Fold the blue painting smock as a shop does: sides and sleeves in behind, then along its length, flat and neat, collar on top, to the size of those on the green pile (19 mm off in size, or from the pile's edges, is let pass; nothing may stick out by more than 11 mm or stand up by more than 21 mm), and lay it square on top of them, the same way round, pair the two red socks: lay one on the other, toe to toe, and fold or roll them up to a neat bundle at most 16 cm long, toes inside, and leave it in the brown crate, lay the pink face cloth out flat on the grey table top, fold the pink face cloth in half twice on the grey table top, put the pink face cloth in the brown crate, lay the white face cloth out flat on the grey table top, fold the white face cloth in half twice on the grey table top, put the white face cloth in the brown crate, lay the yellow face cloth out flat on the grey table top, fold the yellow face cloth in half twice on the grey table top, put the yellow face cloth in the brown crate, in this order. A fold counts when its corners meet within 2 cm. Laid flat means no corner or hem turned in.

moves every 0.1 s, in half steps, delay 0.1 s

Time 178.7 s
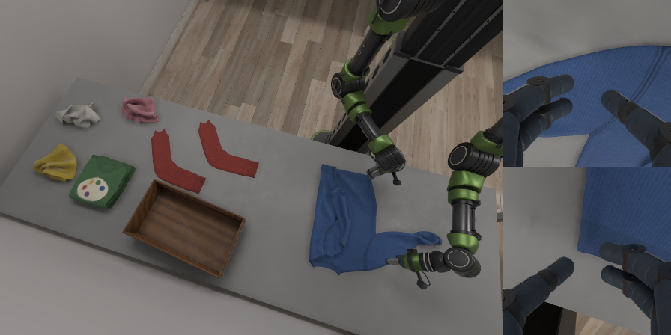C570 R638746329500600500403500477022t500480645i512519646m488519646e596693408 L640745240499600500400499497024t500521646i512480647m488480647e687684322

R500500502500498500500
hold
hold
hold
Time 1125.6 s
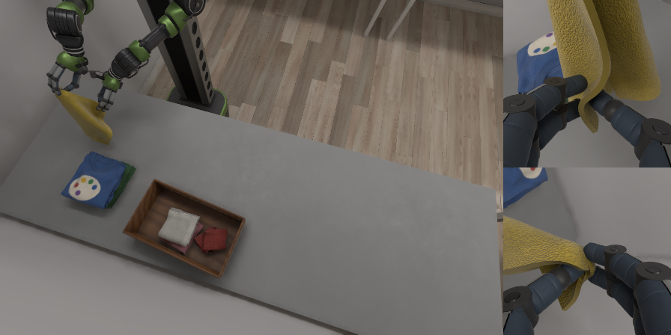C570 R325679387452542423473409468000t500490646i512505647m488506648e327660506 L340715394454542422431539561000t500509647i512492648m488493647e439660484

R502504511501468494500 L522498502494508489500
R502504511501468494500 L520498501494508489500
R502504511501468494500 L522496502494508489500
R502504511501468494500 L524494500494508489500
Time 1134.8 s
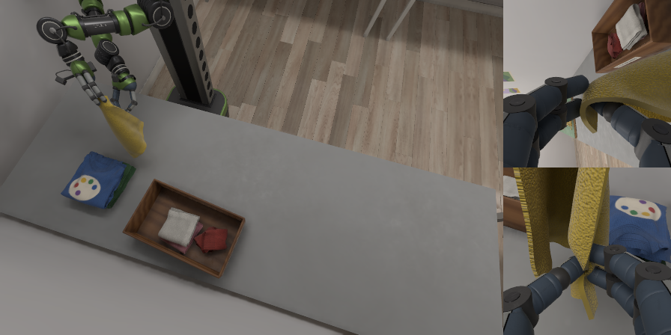C570 R367710386492542410401484502000t500490646i512505647m488506648e325660514 L369672372553531421483595526000t500509646i512493647m488493648e411656461

L502498500
L502498498
hold
hold
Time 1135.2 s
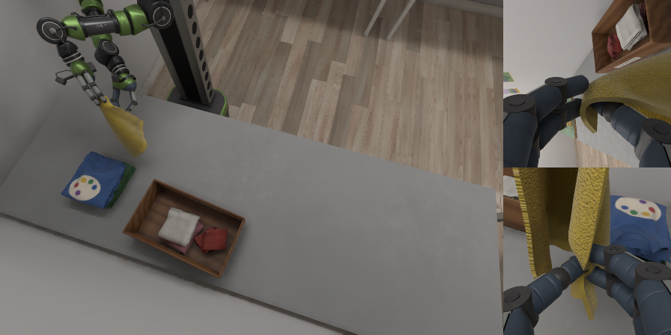C570 R367710385492542410401484502000t500490646i512505647m488506648e325660514 L369672371553531421483595526000t500509646i512493647m488493648e411656461

hold
hold
Rt500513493i500493495m500491495
Rt500494498i500510499m500509499
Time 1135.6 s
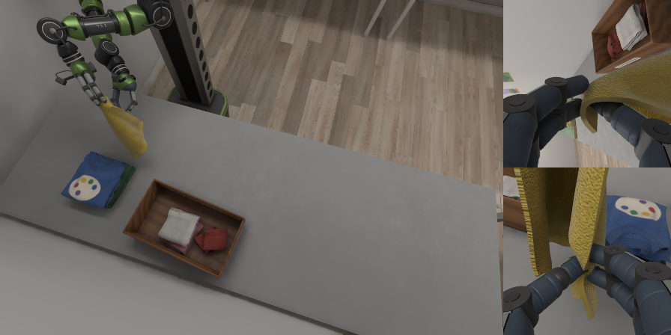C570 R367710386492542410401484502000t500490646i512505647m488506648e325660514 L369672371553531421483595526000t500509646i512493647m488493648e411656461

Rt500477500i500527500m500523500
Rt500474500i500525500m500529499
Rt500476500i500524500m500525499
Rt500488499i500512499m500513499
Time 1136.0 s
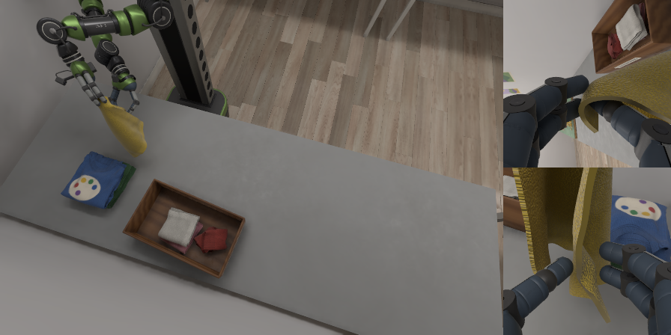C570 R367710386492542410401484502032t500474646i512524647m488523647e325660514 L369672371553531421483595526000t500509646i512493647m488493648e411656461

Rt500496500
Ri500502500
hold
hold
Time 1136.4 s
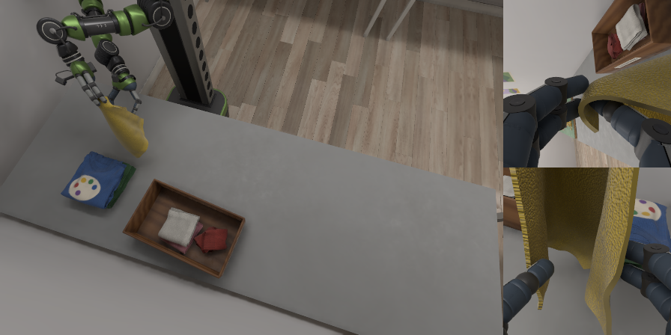C570 R367710386492542410401485502056t500463645i512536646m488536646e325660514 L369672371553531421483595526000t500509646i512493647m488493648e411656461

hold
hold
hold
hold
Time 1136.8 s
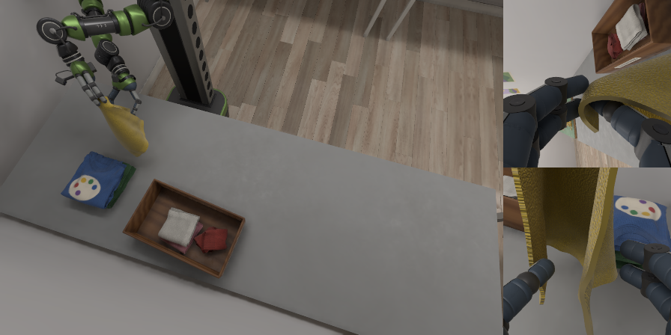C570 R367710386492542410401485502056t500463646i512536647m488536646e325660514 L369672371553531421483595526000t500509646i512493647m488493648e411656461

R501502504
R503506507
R503510509
R502510511
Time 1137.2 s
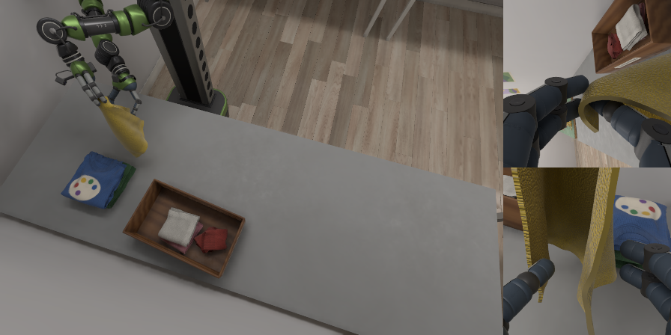C570 R367711386492542410401484502056t500463646i512536647m488536646e325660514 L369672371553531421483595526000t500509646i512493647m488493648e411656461

R502510511
R502510511
R502510511
R502510511
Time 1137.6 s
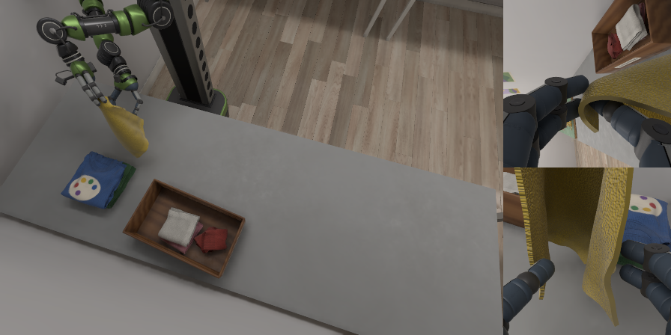C570 R367713387492542410401484502056t500463646i512536647m488536646e324660515 L369672371553531421483595526000t500509646i512493647m488493648e411656461

R502510511
R502510511
R502510511
R504510511
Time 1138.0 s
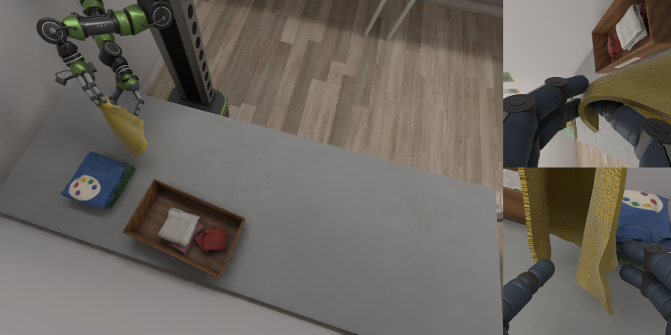C570 R367715389492542410401484502056t500463646i512536647m488536646e324660515 L369672371553531421483595526000t500509646i512493647m488493648e411656461

R504510511
R502510511
R503508509
hold
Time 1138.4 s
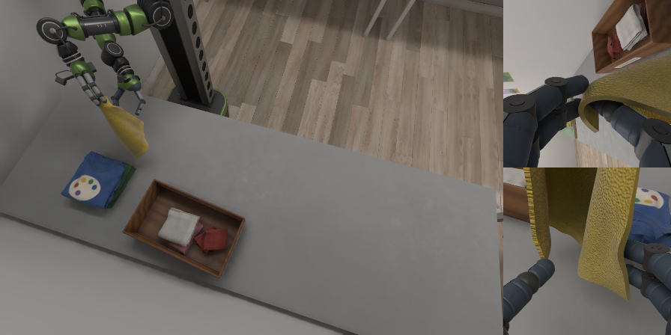C570 R368717391492542410401485502056t500463646i512536647m488536646e324660516 L369672371553531421483595526000t500509646i512493647m488493648e411656461

hold
hold
hold
hold
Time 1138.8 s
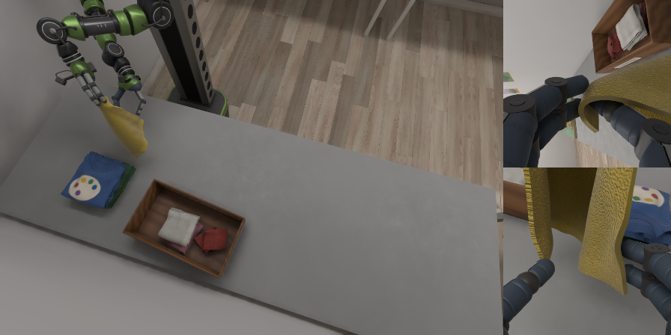C570 R368718391492542410401484502056t500463646i512536647m488536646e324660516 L369672371553531421483595526000t500509646i512493647m488493648e411656461

hold
R502498500
hold
hold
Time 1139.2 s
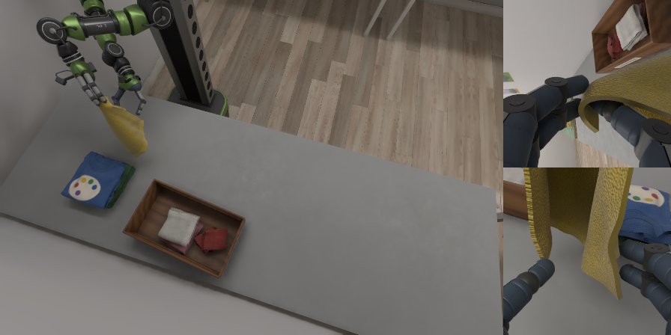C570 R368718391492542410401485502056t500463646i512536647m488536646e324660516 L369672371553531421483595526000t500509646i512493647m488493648e411656461

hold
hold
hold
hold
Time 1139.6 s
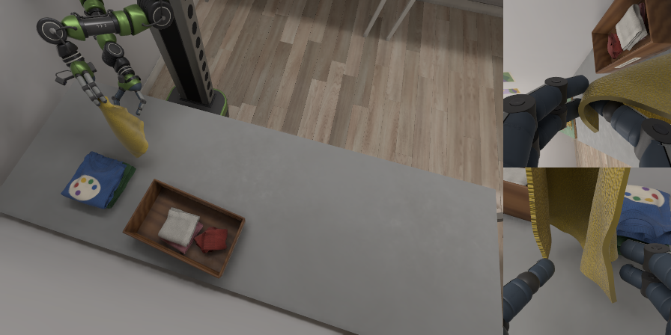C570 R368718391492542410401484502056t500463646i512536647m488536646e324660516 L369672371553531421483595526000t500509646i512493647m488493648e411656461

hold
hold
hold
hold
